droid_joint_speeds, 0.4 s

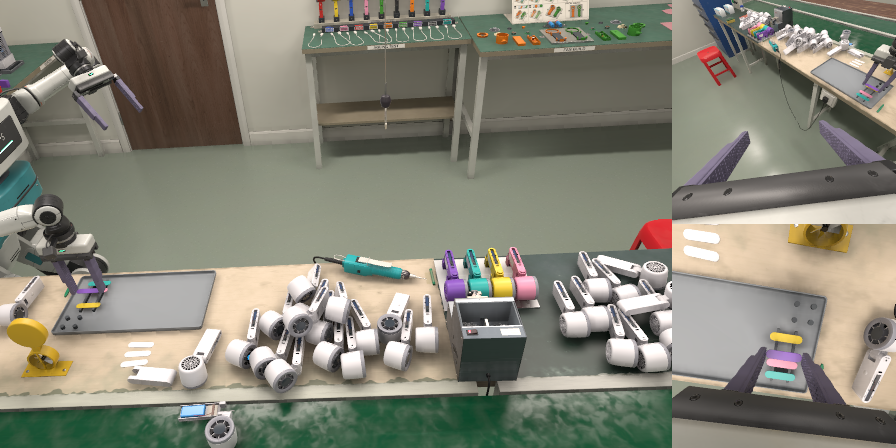R joints 95 63 -91 84 -88 93 -69, 496 -416 801, 1 0 -100, -100 -1 -1, 65. L joints 108 50 -70 117 89 -78 39, 492 111 1045, 60 -38 -71, -54 -84 0, 128. Torso joints 204. Base. Camera 1228 -1417 1752, -4 79 -61, 100 0 -6

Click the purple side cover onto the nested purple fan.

[0.25, -0.02, -0.01, 0.02, 0.12, 0.22, -0.47, 0.53, 0.00, 0.00, 0.00, -0.01, 0.00, 0.00, 0.00, 0.00, -0.002, 0.000, 0.000, 0.000]
